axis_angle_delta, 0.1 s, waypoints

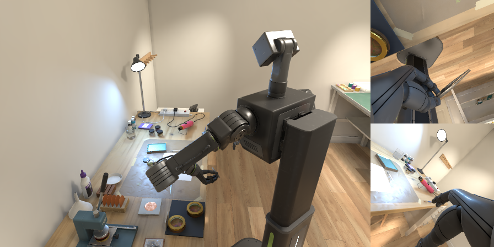R 413 -133 922, 37 -3 -93, 93 -7 37, 81, tips 13 -10 103, 20 89 104, 6 90 105, -9 34 55, -18 33 50. L 240 125 910, -36 -93 -2, 15 -8 99, 2, tips 12 -32 105, 20 -47 105, 5 -46 105, -8 -34 52, -18 -33 47. Base. Camera -468 767 1693, 74 -49 -46, -56 -83 -3

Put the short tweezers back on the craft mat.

right position: 0.0 0.0 0.0; rotation: 0.21 0.32 0.93 0.8; thumb: 0.0 0.0 -0.1; index: 0.1 -0.1 0.0; middle: 0.0 0.0 0.0; ring: 0.0 0.0 -0.1; little: 0.0 0.0 0.0
left position: 3.7 3.6 -0.5; rotation: 0.63 -0.30 -0.71 12.8; gripper: 0.0; thumb: 0.0 -0.4 -0.1; index: 0.0 0.2 -0.1; middle: 0.0 0.1 0.0; ring: 0.0 0.0 0.0; little: 0.0 0.0 0.0
base: 0.0 0.0 0.0
